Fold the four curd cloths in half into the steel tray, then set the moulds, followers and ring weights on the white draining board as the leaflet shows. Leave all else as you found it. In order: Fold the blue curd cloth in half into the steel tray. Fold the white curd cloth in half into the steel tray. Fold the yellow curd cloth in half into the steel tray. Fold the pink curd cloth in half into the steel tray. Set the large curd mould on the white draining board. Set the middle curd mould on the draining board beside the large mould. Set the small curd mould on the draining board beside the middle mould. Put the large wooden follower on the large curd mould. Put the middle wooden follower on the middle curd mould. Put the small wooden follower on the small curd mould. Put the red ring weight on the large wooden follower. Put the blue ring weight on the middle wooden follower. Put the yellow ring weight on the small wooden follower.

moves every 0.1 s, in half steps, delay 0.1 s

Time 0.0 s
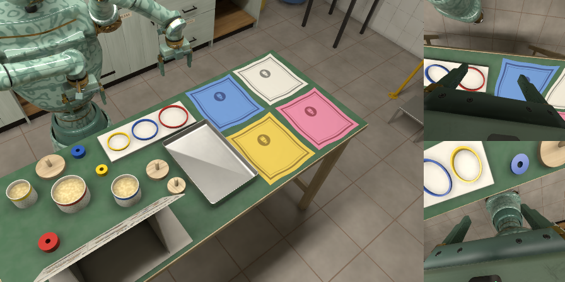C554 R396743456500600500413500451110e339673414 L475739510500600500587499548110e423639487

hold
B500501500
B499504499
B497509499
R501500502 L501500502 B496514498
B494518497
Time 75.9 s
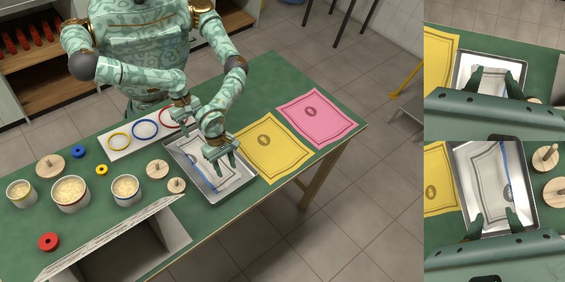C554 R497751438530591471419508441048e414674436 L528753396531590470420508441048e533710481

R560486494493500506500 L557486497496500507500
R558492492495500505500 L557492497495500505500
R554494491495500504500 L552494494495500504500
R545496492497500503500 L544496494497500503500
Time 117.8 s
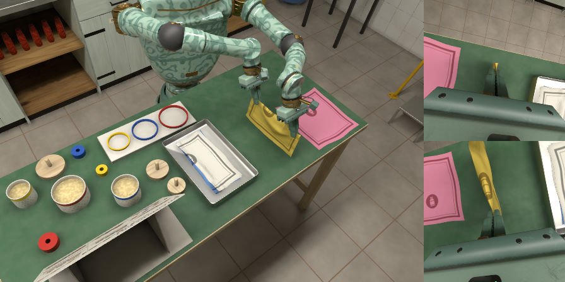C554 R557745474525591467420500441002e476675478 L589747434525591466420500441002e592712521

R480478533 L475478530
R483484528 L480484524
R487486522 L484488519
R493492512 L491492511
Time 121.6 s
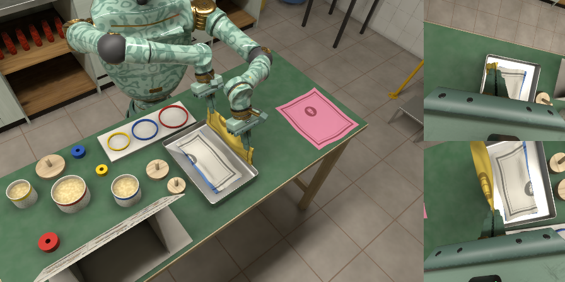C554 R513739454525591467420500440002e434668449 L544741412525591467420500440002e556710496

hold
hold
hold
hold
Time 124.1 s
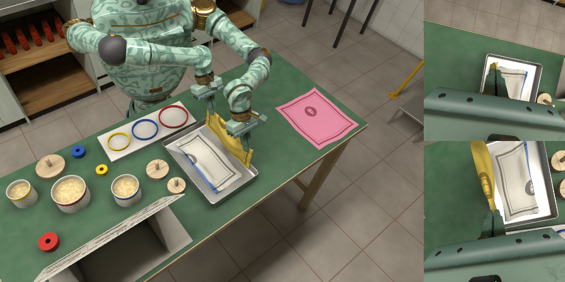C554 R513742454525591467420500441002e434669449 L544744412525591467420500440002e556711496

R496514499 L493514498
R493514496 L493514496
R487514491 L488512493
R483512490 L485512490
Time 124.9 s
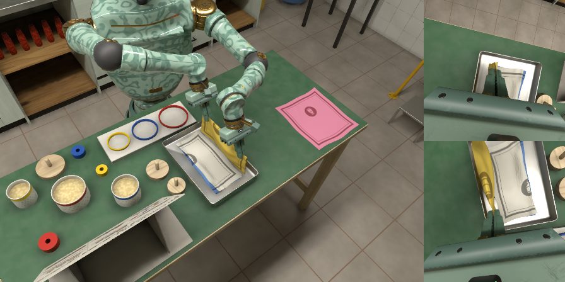C554 R508747450526591466420501440002e430672445 L538750408526591467420501440002e552714492

R477508484 L479508485501500498500
R477510486503500497500 L477508486
R479510485503500497500 L477508486503500495500
R479510485503502495500 L477510484503500495500
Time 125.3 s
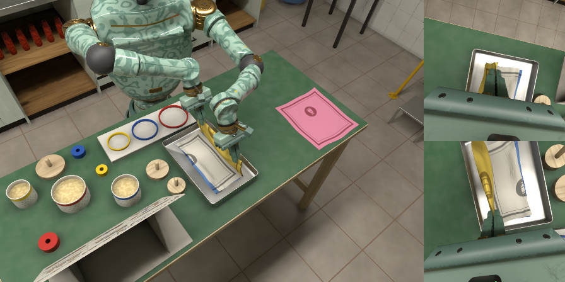C554 R504749447527591468420503441002e426672442 L535752405527591467420503440002e548714489

R477512486503500495500 L479510483503500495500
R477514486503500495500 L479512485503500495500
R480514487505500495500 L480514487503500495500
R480516489505500495500 L480516489505500495500
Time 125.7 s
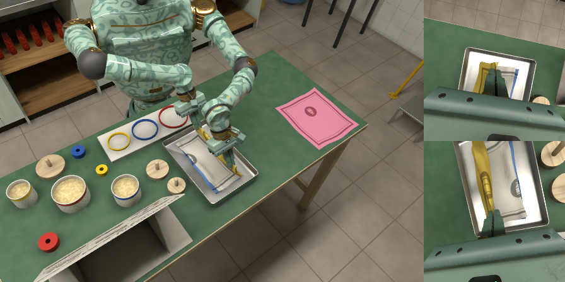C554 R499753443531590470420508441002e419675437 L530755401531590470420508441002e541714484

R482518488505500495500 L482518488505500495500
R482520488505500495500 L482518488505502495500
R485518490505500495500 L483520490503502495500
R485518490503500495500 L485518490503500495500
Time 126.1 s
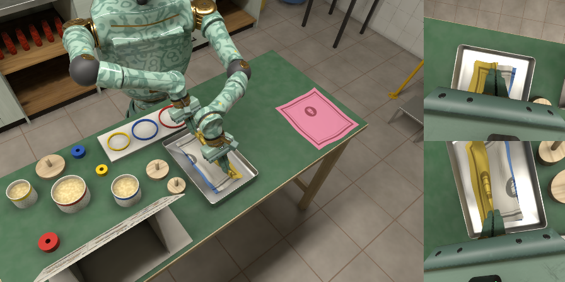C554 R496756441534590473420513441002e415678435 L527758399534590473420513441002e536715481

R485518492503500495500 L485518492505500495500
R486518494505500495500 L485518492504500493500
R488518493505500495500 L488516493502500493500
R490518494505500495500 L490516492503500495500
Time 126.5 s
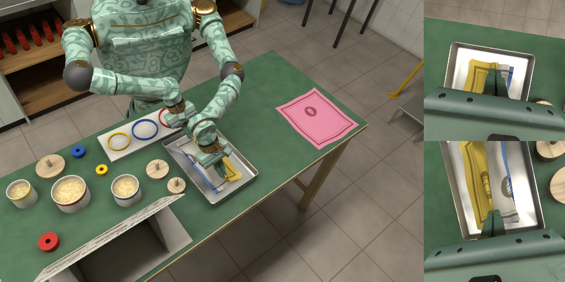C554 R493760439538589476421518442002e410681432 L524762397538589475421518442002e529715478

R490516494503500495500 L490516494503500495500
R490516494503500495500 L490516494503500497500
R493516496 L493514496503500497500
R493514498501500498500 L493512496
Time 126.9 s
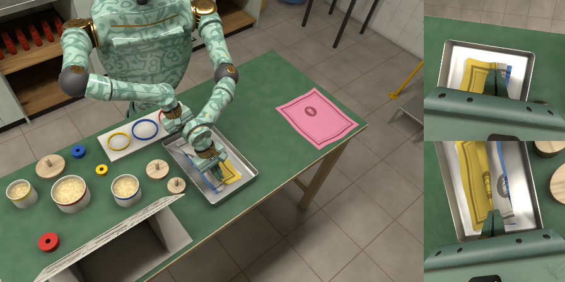C554 R491764437541588478422522442002e406685430 L522766396540589478421521442002e524716477

R493512498501500498500 L495512497501500498500
R495510497501500498500 L495512497501500498500
R495510497501500498500 L495510497
R498508499 L496508499499500498500
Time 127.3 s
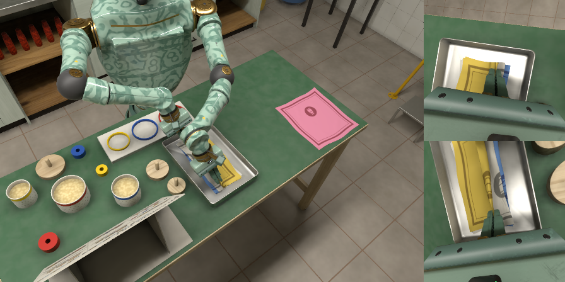C554 R490767436542588479422523442002e404688429 L521769395542588479422524442002e520716476

R498504501
hold
hold
hold
R500498500502502499514 L500498500502500499514
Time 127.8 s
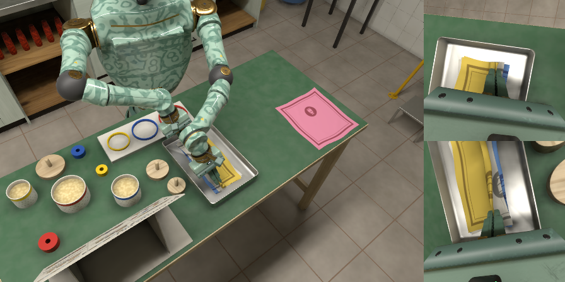C554 R490768436543588479422524442002e403689429 L520770395543588479422524442002e519717475

R500496500502502499530 L500498500502498499530
R498494501 L498496501
R498492501500500500516 L498494501500500500516
R499490502 L496490501
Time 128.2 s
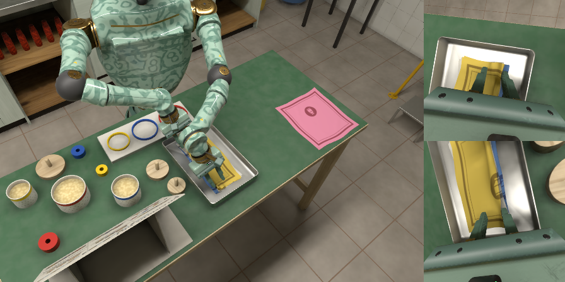C554 R489767436543588479422525443045e403688429 L520769395543588480422525442045e518716475

R497486503 L497486503
R495480505498500501500 L495480505498500501500
R495474505 L498474507
R498468509497500503500 L498470509497500503500
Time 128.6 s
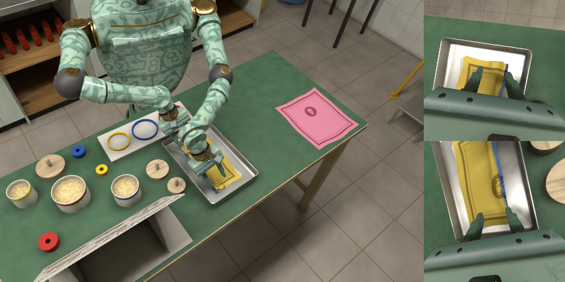C554 R489764437542588479422524443048e402686429 L519766395543588479422524442048e519716475

R500464508495500505500 L498466509497500505500
R504466507496500507500 L502468508497500505500
R508470506496502507500 L505470505498502507500
R514474505496504507500 L511474503496504507500
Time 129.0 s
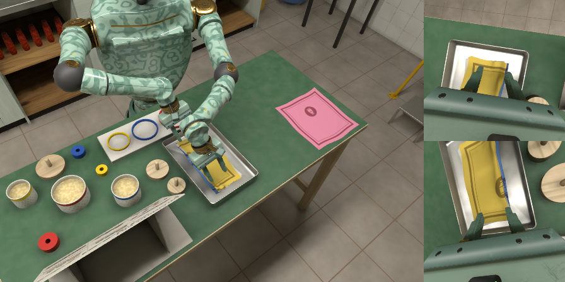C554 R489757438539589476421519442048e404680431 L519760396540589477421520442048e524714476

R523476502494506508500 L517474502494506508500
R533478499494506508500 L525476499494506508500
R541480497494506508500 L532478497494506510500
R550482494494508508500 L540482493494506510500
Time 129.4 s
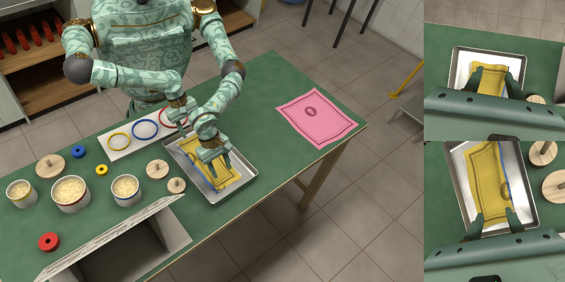C554 R495752438533590471417513445048e411676434 L524755396533590472418513444048e530713478

R557484495494506508500 L545482490494508508500
R560486494494506508500 L549486489494508508500
R562490491496506507500 L551488488494506508500
R561494489495504505500 L551492488495504505500
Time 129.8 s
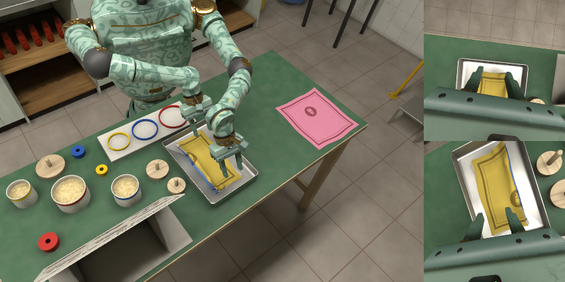C554 R508749436525591466414505449048e428675442 L535752394525591467414505449048e538712482

R557496488495504505500 L546494487495504505500
R547496491 L538496487497504505500
R538496494497502503500 L531496491
R522498496 L517498495498502501500
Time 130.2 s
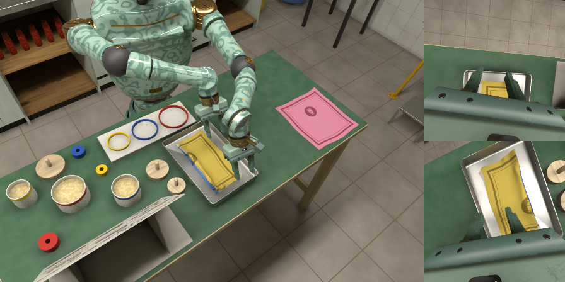C554 R518749434521591464413501451048e436678447 L543751391521591464413501451048e539711482

hold
hold
hold
hold
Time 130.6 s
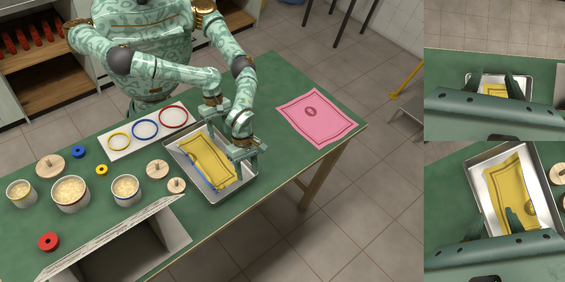C554 R520749434520591463413500451048e439679449 L544751391521591463413501451048e539711482

hold
L501498502
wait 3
B500501500
B499505501
B497512502
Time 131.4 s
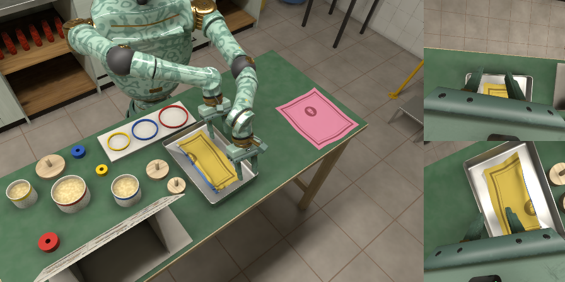C554 R520749434521591463413500451048e439679449 L544751391521591464413501451048e539711482

B496518502
B494524502
B493530503
B492535504
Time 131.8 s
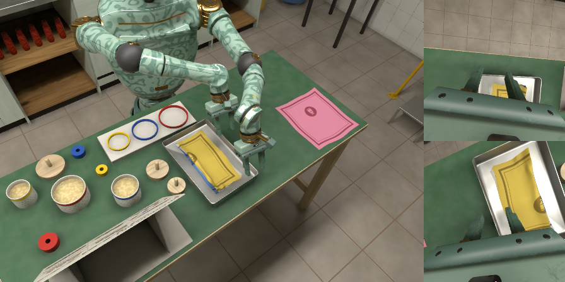C554 R527749439521591464413500451048e445679453 L552751397521591464413501451048e546711487

B491539505
B490543505
B489548506
B488551506
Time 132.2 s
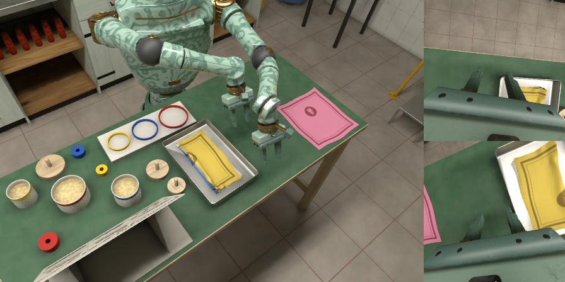C554 R543749451521591464414500450048e460679462 L569751408522591464414501449048e560711498

B487554506
R501498502 B487554506
B487556507
B487556507
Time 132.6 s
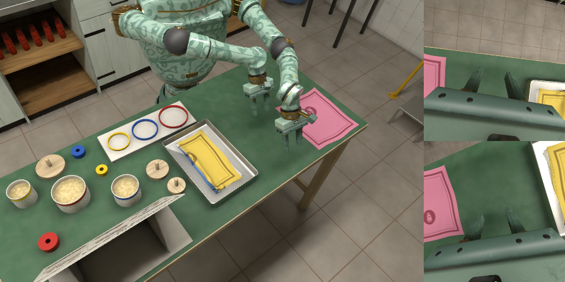C554 R564749466522591464415500448048e480679476 L590751424522591464415501448048e579711513

B487556506
B487555506
L498498501 B488553506
B488550506
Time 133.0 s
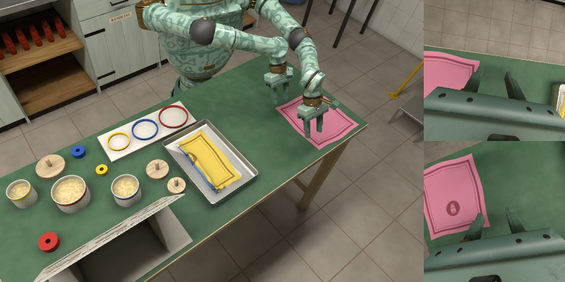C554 R586749482523591465416500446048e502679491 L612751441523591465416500446048e600711530

B489548506
B490545505
B491540505
B491535504
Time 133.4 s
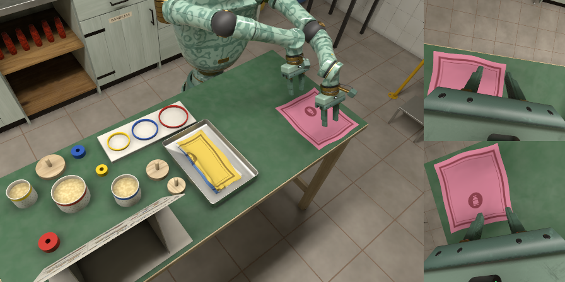C554 R603749496523591465416500445048e520679503 L631751455523591465417500445048e617711544

B493530504
B495524503
B496519502
B497512501
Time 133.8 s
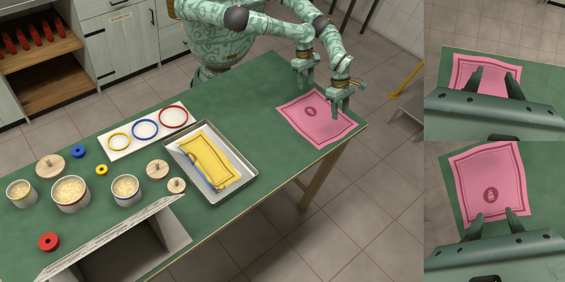C554 R614749504523591465417500444048e531679512 L642751464524591465417500444048e628711554

B498506501
hold
hold
hold
